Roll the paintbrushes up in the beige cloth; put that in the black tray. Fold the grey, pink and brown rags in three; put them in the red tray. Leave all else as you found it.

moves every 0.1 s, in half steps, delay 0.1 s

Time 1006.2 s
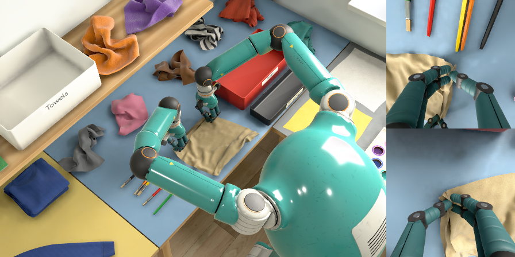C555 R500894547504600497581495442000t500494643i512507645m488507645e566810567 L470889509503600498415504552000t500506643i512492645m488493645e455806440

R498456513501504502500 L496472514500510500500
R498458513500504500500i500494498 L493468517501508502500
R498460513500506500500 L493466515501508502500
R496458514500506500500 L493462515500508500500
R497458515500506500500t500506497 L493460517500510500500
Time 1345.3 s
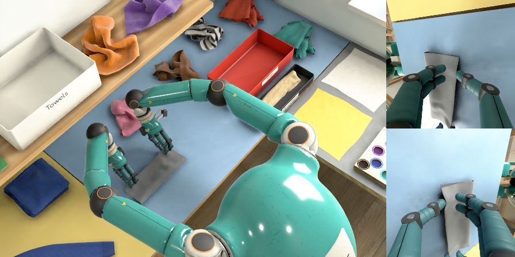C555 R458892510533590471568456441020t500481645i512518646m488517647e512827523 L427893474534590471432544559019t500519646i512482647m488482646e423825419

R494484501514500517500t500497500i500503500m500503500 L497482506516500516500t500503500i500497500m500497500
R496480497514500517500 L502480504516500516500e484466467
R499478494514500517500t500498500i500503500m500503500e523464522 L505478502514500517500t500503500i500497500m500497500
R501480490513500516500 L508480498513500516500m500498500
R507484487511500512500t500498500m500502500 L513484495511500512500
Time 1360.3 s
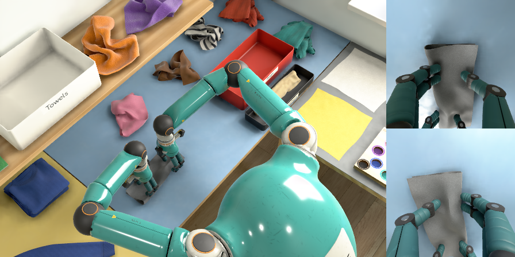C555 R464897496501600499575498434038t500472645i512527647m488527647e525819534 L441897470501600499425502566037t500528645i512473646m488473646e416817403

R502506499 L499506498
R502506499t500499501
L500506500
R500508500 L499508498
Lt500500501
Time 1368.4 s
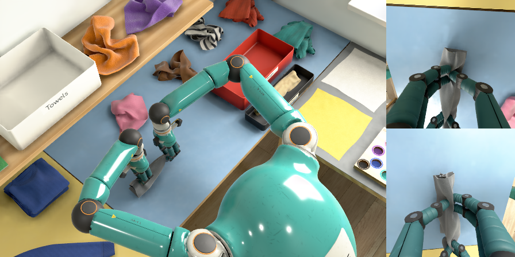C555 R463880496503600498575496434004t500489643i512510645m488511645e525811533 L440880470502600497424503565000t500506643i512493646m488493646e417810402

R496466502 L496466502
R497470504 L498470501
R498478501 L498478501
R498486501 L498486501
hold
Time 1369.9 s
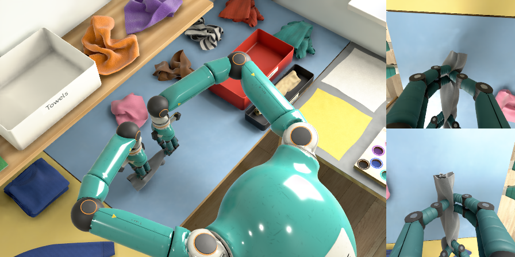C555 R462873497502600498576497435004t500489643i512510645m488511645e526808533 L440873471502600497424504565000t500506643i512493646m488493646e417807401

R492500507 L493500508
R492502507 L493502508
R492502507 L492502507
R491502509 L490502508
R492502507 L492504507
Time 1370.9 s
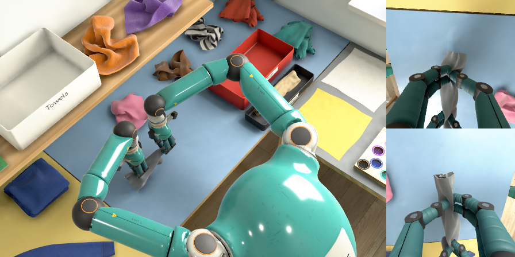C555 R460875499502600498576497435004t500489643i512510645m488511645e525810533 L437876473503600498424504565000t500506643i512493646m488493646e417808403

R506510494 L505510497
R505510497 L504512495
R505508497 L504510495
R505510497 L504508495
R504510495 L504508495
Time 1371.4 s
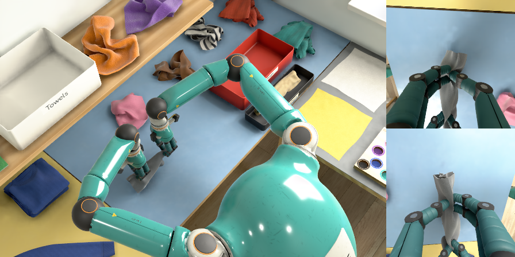C555 R461878498502600498576497435004t500489643i512510645m488511645e525811533 L439879472503600498424503565000t500506643i512493646m488493646e417809402

R504510495 L504510495
R506510494 L506510494
R506508494 L506508494
R506508494 L504508495
R505508497 L504508495
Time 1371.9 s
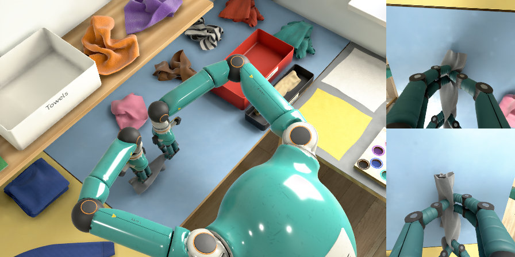C555 R463881497502600498576497435004t500489643i512510645m488511645e525812533 L440881471503600498424504565000t500506643i512493646m488493646e417810402

R505508497 L506510494
R506508494 L507510496
R506510494 L506508494
R504510495 L506508494
R506508494 L504508495
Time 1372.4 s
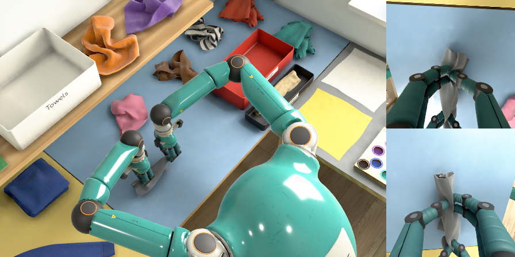C555 R464883496502600498576497435004t500489643i512510645m488511645e526813534 L442883469503600498424503565000t500506643i512493646m488493646e417811401

R506508494 L504508495
R507508496 L506508494
R507508496 L506510494
R506508494 L507510496
R504510495 L507508496
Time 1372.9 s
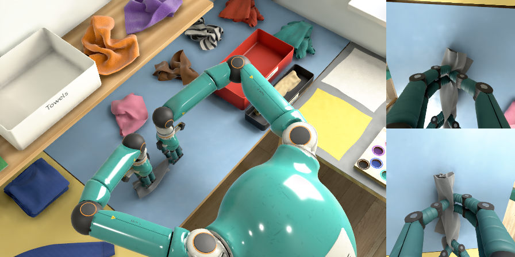C555 R466885494502600498576497435004t500489643i512510645m488511645e526814534 L443886468503600498424503565000t500506643i512493646m488493646e416812401

R504510495 L506508494
R506508494 L504510495
R506508494e500498500 L504510495
R507508496e500498500 L506508494
R507508496e500498500 L506508494
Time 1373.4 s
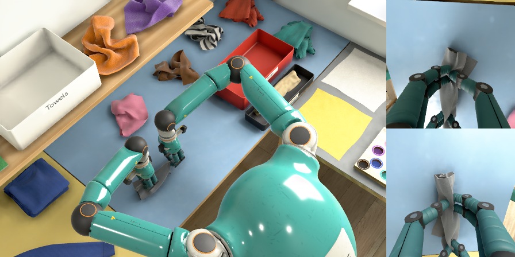C555 R467888493502600498576497435004t500489643i512510645m488511645e526814534 L445888467503600498424504565000t500506643i512493646m488493646e416813401

R506508494 L506508494
R504508495 L504508495
R504510495 L504510495
R506510494 L507510496
R507510496 L507510496
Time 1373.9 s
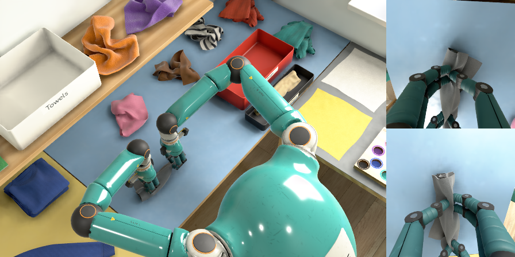C555 R469890491502600498576497435004t500489643i512510645m488511645e526815534 L446891465503600498424504565000t500506643i512493646m488493646e416814400

R505510497 L505508497
R503510496 L503510496
R503510496 L503510496
R503510496 L504510495
R504510498 L504510498
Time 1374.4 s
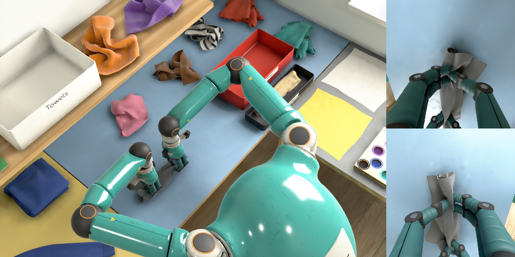C555 R470893491502600498576497435004t500489643i512510645m488511645e526816535 L447893464503600498424503565000t500506643i512493646m488493646e415816400

R502512499 L500512500
R498512501 L498512501e501496502
R496510502 L496512502e501496502
R496510505 L496510505e501506506
hold
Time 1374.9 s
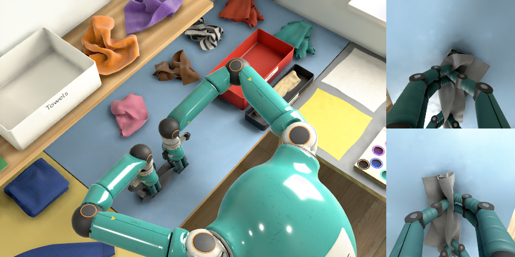C555 R469896491502600498576497435004t500489643i512510645m488511645e526818534 L447896465503600498424504565000t500506643i512493646m488493646e416816401

L498502501
Ri500492497 L500500500
hold
L500500500
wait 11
L500502500
R500502500i500493498m500493498 Lt500493497i500506497m500507497
Rt500503499i500497499m500496499 Lt500499499i500502499m500502499
Rt500498501i500502500m500501500 Lt500506501i500496500m500495500
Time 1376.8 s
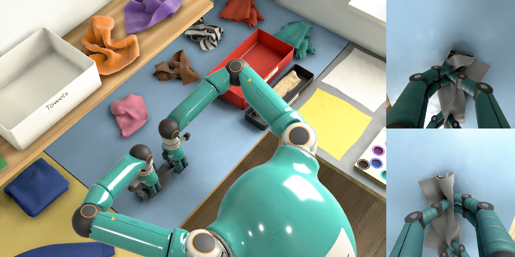C555 R469896491502600498576497435004t500489643i512510646m488511646e526818535 L447896465503600498424504565000t500506643i512493646m488493646e416816401

Rt500496502i500504501m500503501 L500500500t500509502i500493501m500493501
Rt500496502i500504501 Lt500509503m500493501
Rm500502501 Lt500506502
Rt500496501i500503500m500503500 Lt500504500i500496500m500496500
Rt500496500m500502500 Lt500502500i500497500
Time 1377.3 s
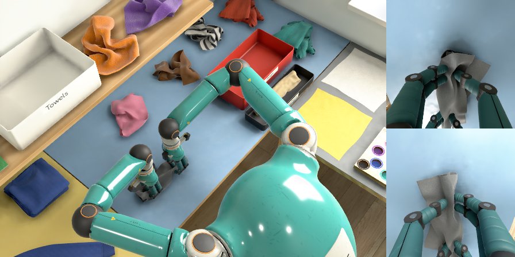C555 R469896491502600498576497435013t500485646i512514647m488515647e526818535 L447896465503600498424504565013t500516646i512486646m488486647e416816401

R500502500t500496500 L500502500
hold
Rt500496500i500503500m500502500 L500502500t500502500i500498500m500498500
R500500500 L500502500
Rt500495500i500504500m500504500 Lt500504500i500496500m500496500
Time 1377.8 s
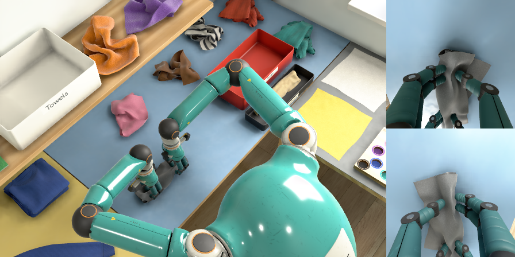C555 R469896491502600498576497435020t500480645i512517647m488517647e526818535 L447897465503600498424504565018t500518646i512483646m488483646e416817401

Rt500496500 L500502500
hold
R500502500 L500502500
Rt500497500i500502500m500502500 L500502500t500502500i500498500m500498500
Rm500502500 L500502500
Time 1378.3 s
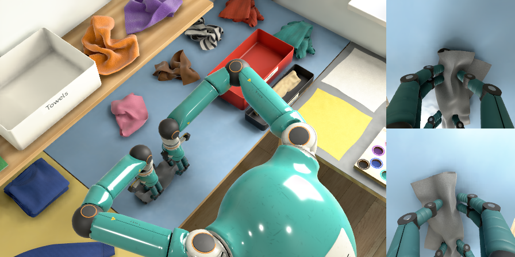C555 R469896491502600498576497435028t500475645i512521647m488521647e526819535 L447897465503600498424504565025t500522646i512479646m488479646e416817401

R500500500t500496500i500504500m500504500 Lt500504500i500497500m500496500
L500502500i500497500
Lt500504500
hold
R500502500t500497501i500502500m500502500 Lt500505500i500498500m500498500
Lt500505500m500498500
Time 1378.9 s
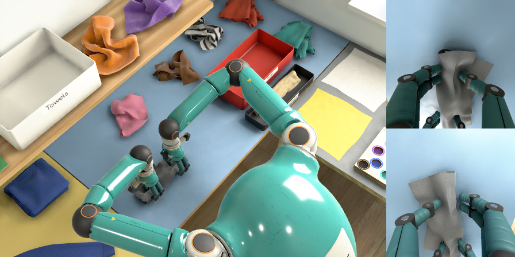C555 R469896491502600498576497435035t500472645i512524647m488524647e526819535 L447897465503600498424503565033t500526645i512476646m488476646e416817401

Rt500496501i500504500m500504500 Lt500507500i500496500m500496500
Rt500496500i500503500 L500502500
Li500498500
hold
Rt500499500 Lt500499500i500502500m500502500
Lt500495499i500504499m500505499
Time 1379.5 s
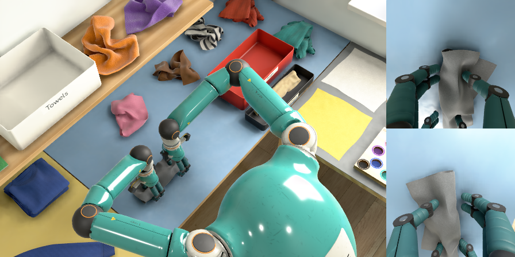C555 R469896491502600498576497435043t500468646i512528647m488528647e526819535 L447897465503600498424503565042t500531645i512472646m488472646e416817401

Rt500501500 Lt500491499i500507499m500507499
Lm500506499
Rt500501500 Lt500496500
Rt500501500 Li500502500
Lm500501500
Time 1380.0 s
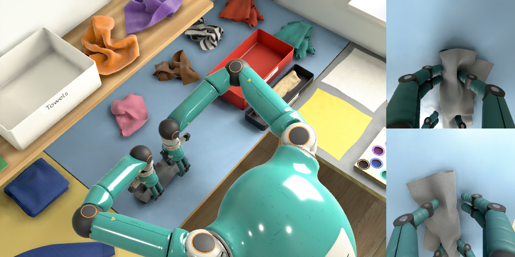C555 R469897491502600498576497435041t500470646i512528647m488528647e526819535 L447897465503600498424503565027t500523644i512479646m488479645e416817401

R500498500t500502500 L500498500t500501501i500500501m500500501
R500494500 L500494500
R500488500 L500488500501500502500
R500480500 L500480500
R500476500503502501500 L500476500t500502500i500496500m500496500
R500476500 L500478500t500505500i500493500m500493500
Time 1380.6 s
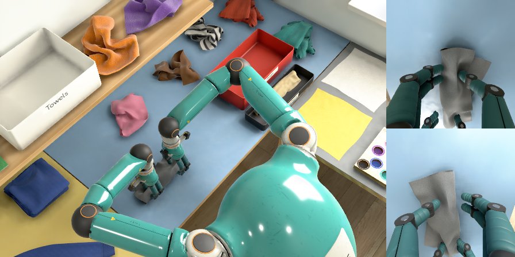C555 R469893491502600499575498434040t500471646i512528647m488528647e526816535 L447894465502600498424503565029t500525645i512478647m488478646e416815400

R500482500 L500482500
R500490500 L500490500
L500498500501500502500
L500500500
hold
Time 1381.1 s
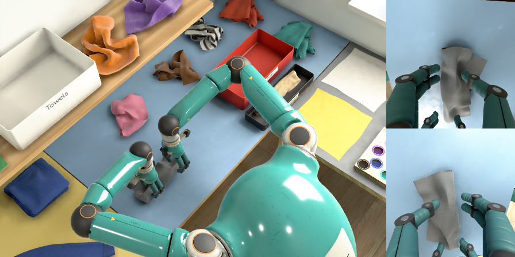C555 R469890491502600499575498434040t500471646i512528647m488528647e526815535 L447891465501600499424502565040t500529645i512472647m488472646e416814400

R500500500
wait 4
R502494504 L495498503500506500500t500498500i500502500m500502500
R507488508 L489496506500512500500t500497500
R509480513 L482492510500520500500i500503500m500503500
R510476515 L477490512500524500500t500496500i500505500m500505500
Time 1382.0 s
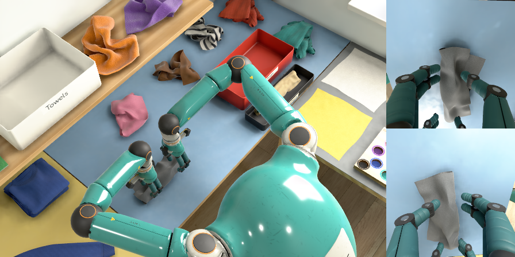C555 R470888492502600499575498434040t500471646i512528647m488528647e528814536 L445890466501600499429502570036t500527645i512474647m488473646e416814400

R511476517 L477492512500524500500t500496500i500505500
R515478519500498500500 L479494512500520500500t500496500i500505500m500505500
R517482523 L481498511500514500500t500496500i500505500m500505500
R518486524 L481504511t500496500i500505500m500505500
R518488524 L482508510498502501500t500496500i500505500m500505500
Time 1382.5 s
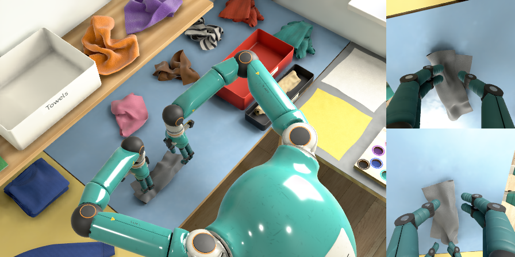C555 R474883497502600499576498435040t500471646i512528647m488528647e535811539 L440889469502600499442502582024t500521645i512480647m488480646e416814401

R518488524 L483508511t500496500i500504500m500505500
R519490526 L483506511t500496500i500503500
R519490526 L484508509t500498499i500502499
R519490526 L486510508t500498500i500502500m500502500
R519492526 L487514509t500498500i500502500
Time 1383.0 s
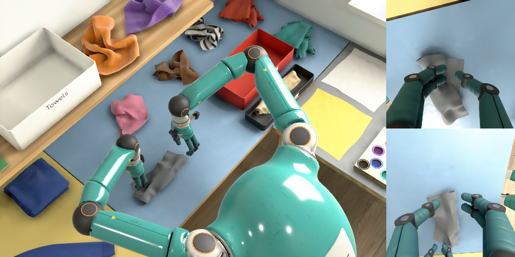C555 R479880504502600499576498435040t500471646i512528647m488528647e542809542 L435891471501600498443503582013t500516645i512486646m488486646e416816403

R519494526 L490518508t500494498i500505498m500505498
R521496525 L493522504t500500501i500501500m500501500
R518498520 L496520502t500497499i500503499m500504499
R512500514 L500516500t500501501i500498501m500498501
R507500508 L500510500t500498500i500501500m500501500
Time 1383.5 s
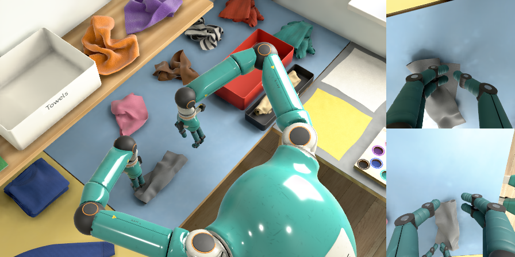C555 R484878510502600499576498435040t500471646i512528647m488528647e549809544 L433896473501600498443503582007t500513644i512489646m488489646e416819404

R502500504 Lt500501501i500498501m500498501
Lt500501501
hold
Lt500503500i500497500m500497500
L502500499t500503500m500497500
L503500496t500504500i500496500m500496500
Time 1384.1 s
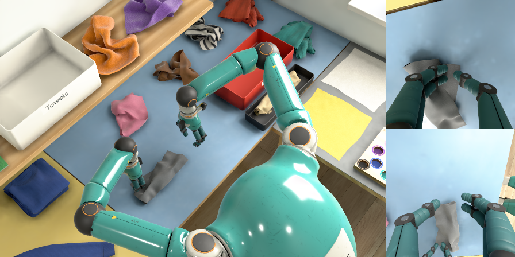C555 R485878511502600499576498435040t500471646i512528647m488528647e549809544 L433897473501600498442502582012t500515645i512486646m488486647e416819404

L504500495502500499500t500504500i500496500m500496500
L504500495t500504500i500496500m500496500
L504500495t500504500i500496500m500496500
L503500496t500504500i500496500m500496500
L502500495t500504500i500496500m500496500
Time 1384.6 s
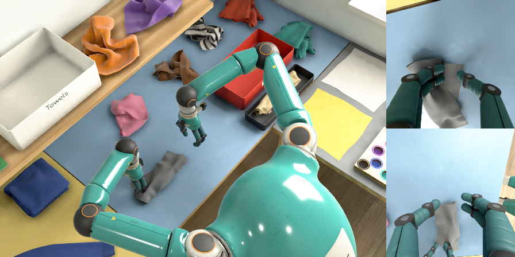C555 R485878511502600499576498435040t500471646i512528647m488528647e549809544 L434897472501600499443502582024t500521646i512480646m488480647e416819402

L503500494m500497500
hold
hold
hold
L500502500
L500504500
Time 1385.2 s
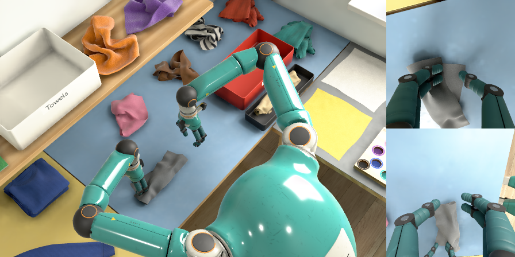C555 R485878511502600499576498435040t500471646i512528647m488528647e549809544 L435897471502600499442502582029t500524646i512477646m488477647e416819402

L500506500
L499508503
L500500500m500499500
Li500500501
hold
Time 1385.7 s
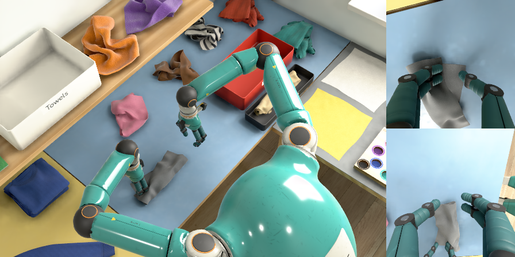C555 R485878511502600499576498435040t500471646i512528647m488528647e549809544 L435897471502600498443502582029t500524645i512477646m488477646e416819402

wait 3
Li500499500
hold
L500502500
L500504500
L500506500
Li500499501
hold
hold
L500506500i500498501
hold
hold
Lt500498499i500501500m500501500
Lt500495498i500503499m500503499
Lt500491498i500506499m500506499
L498506501500500500500t500490497i500508498m500507498
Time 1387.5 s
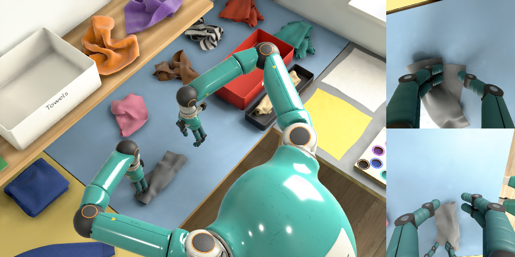C555 R485878511502600499576498435040t500471646i512528647m488528647e549809544 L435898471502600498442502582023t500519644i512479646m488479646e416820402

Lm500507499
Lt500504502i500498501m500499501
L500500500t500504503i500497502m500498502
Lt500499501i500500501m500501500
Lt500492497i500505499m500505498
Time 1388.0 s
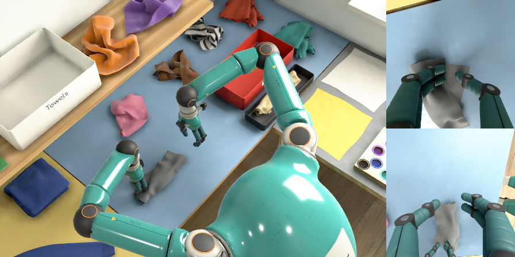C555 R485878511502600499576498435040t500471646i512528647m488528647e549809544 L435898471502600498442502582016t500517645i512483645m488483646e416820402

Lt500491497i500506499m500506499
Lm500505499
Lt500509503i500494502m500495502
Lt500504503i500500502m500500502
Lt500503502i500498501m500498501
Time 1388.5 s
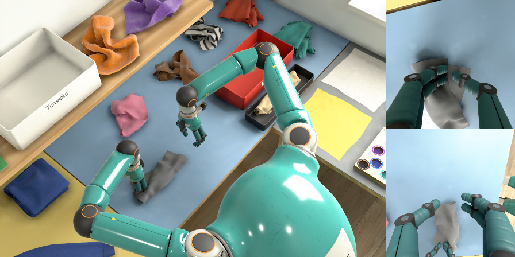C555 R485878511502600499576498435040t500471646i512528647m488528647e549809544 L435898471501600498442502582011t500515644i512486645m488486645e416820402

Lt500502501i500497501m500498501
Lt500500501i500499501m500499501
L500504500t500496499i500502500m500503500
L500506500t500492497i500505499m500506498
Lt500491496i500507498m500507498
Lt500493497m500506498
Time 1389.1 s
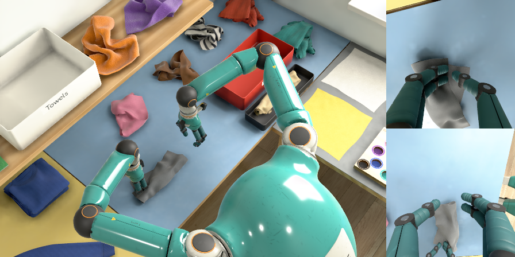C555 R485878511502600499576498435040t500471646i512528647m488528647e549809544 L435898471502600498442502582000t500508643i512490644m488491645e416820402

Li500504499
L500506500t500497499m500503499
Lt500498500i500503500m500502500
Lt500499500i500502500m500501500
hold
Lt500500501i500501501
L500508500t500499500i500502500
Lt500498500m500501500
L499506498t500497499i500503500m500503500
Lt500496499
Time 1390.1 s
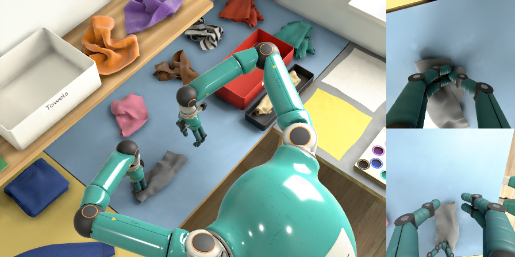C555 R485878511502600499576498435040t500471646i512528647m488528647e549809544 L435898471501600498442502582000t500505642i512493644m488495645e416820402

Li500504499m500503499
Lm500503499
Lt500495498i500505499
Lm500503499
hold
Lm500503499
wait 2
L500500500
L500496500499498498500
L498490501499496498500t500495498m500503499
L498482501500496500500i500503499m500504498
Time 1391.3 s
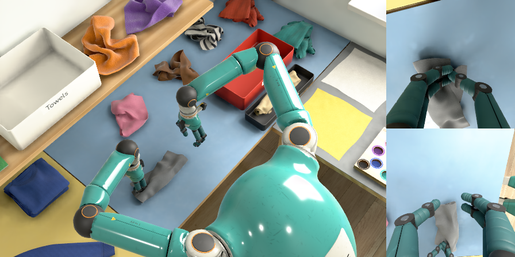C555 R485878511502600499576498435040t500471646i512528647m488528647e549809544 L435897471502600498442503581000t500503642i512496644m488496645e416819402

L500476500500496500500t500495498
L500476500499496498500
L500482500497496499500
hold
L500498500500500500500
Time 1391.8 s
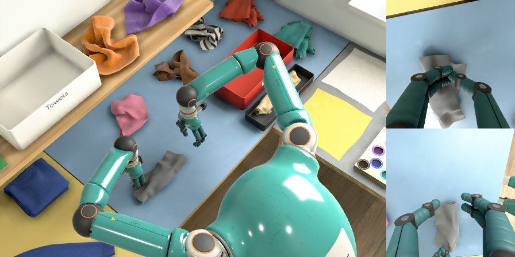C555 R485878511502600499576498435040t500471646i512528647m488528647e549809544 L435892471502600497439504579000t500503643i512496645m488496645e416817402

hold
L500500500t500499500i500501500m500501500
Lt500503502i500498501m500499501
Lt500502501
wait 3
R494502497500502500500 L502498499500498500500
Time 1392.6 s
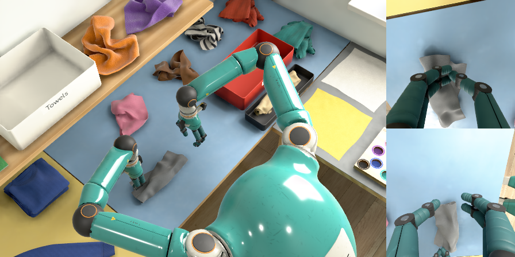C555 R485878511502600499576498435040t500471646i512528647m488528647e549809544 L435892471502600497439504579000t500505644i512494646m488495646e416817402

R487506493500506500500i500499500m500499500 L503498496500496500500t500504501i500497501m500497501
R481508490500510500500 L502496495500492500500t500508502i500494501m500493501
R475510488500510500500t500501500 L502494495500490500500m500494501
R474512487500512500500i500499500m500499500 L503492494501490502500t500509501i500492501m500491501
R474512487500512500500 L503492494501490502500t500504500i500496500m500496500
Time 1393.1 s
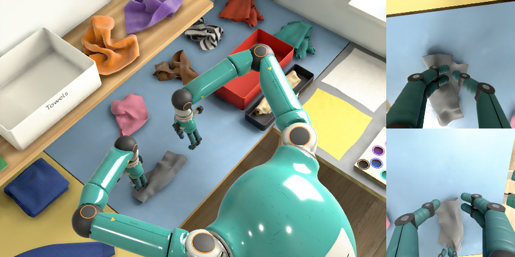C555 R479881508502600499570498429038t500472646i512527647m488527647e544811542 L435891470502600497433503574008t500513646i512488647m488488647e416816401

R474512487500512500500t500504499i500496499m500496499 L503494494500490500500t500508500i500492500m500492500
R473512488500512500500t500501500i500499500m500499500 L503494494500490500500t500503500i500497500m500497500
R472512486500512500500t500504499i500497499m500497499 L505494493500490500500t500508500i500492500m500492500
R473510488498512501500t500500501i500500501m500500501 L505494493502490499500t500503500i500496500m500497500
R474512487498510501500t500499500m500500501 L505496493502492499500t500506500i500493500m500494500
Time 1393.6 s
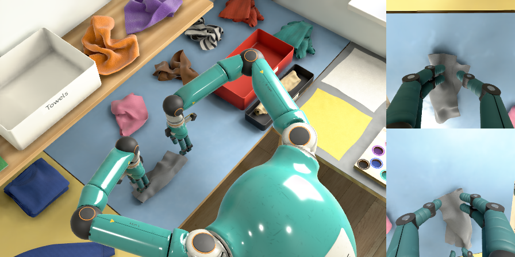C555 R472884505502600498561497421032t500475645i512524646m488525646e536813540 L437889468502600498427503568025t500522646i512479647m488479647e415815399

R474514487501506502500i500501500m500501500 L502498492501494502500
R475518488t500499500 L504504491
R476518490500502500500 L506508490500498500500
R477520492 L504510491
R483522493500500500500 L503512494
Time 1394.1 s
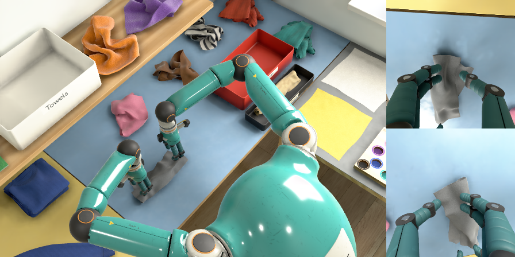C555 R465888502502600498559498419035t500473645i512525646m488526646e529816537 L438890465502600499424502565033t500526646i512475647m488476647e415815397

R488526495 L504518495
R492526498 L503522496
R496522497 L501522497
R499518498 L500518500
R500510500
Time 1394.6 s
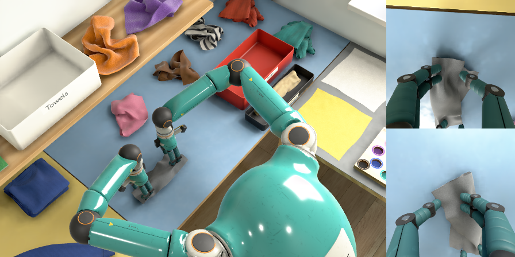C555 R464894501502600498559498419035t500473645i512525646m488526646e527820535 L438895465502600499424502565033t500526646i512475647m488476647e414818397

hold
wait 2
R500502500 L500502500
L500504500
R500506500 L500506500
R500506500 L500508500
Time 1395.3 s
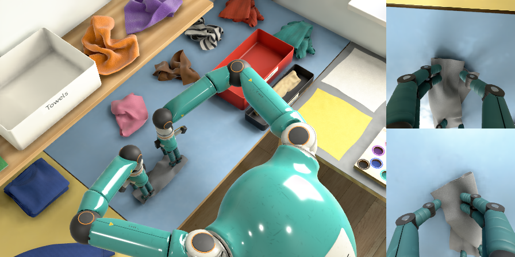C555 R464895501501600498559498419035t500473645i512525646m488526646e527820535 L438896465502600499424502565033t500526646i512475647m488476647e414818397

R501508502 L500508500
R501508502 L500508500m500499500
R500508500 L500510500
R500506500 L500510500
R500500500 L500498500i500501500m500499500
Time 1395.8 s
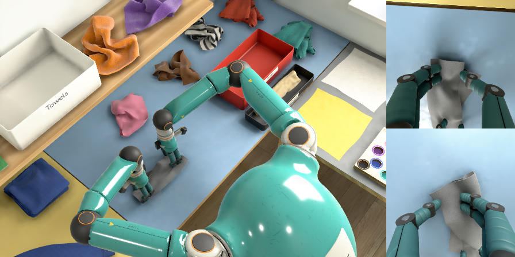C555 R464897501501600499559498419035t500473645i512525646m488526646e527821535 L438897465502600499424502565033t500526646i512475647m488476646e414819397

Lm500498500
hold
R500500500 Lm500499500
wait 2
L500502500i500499500
R500502500 Lm500500501
R500504500 L500504500
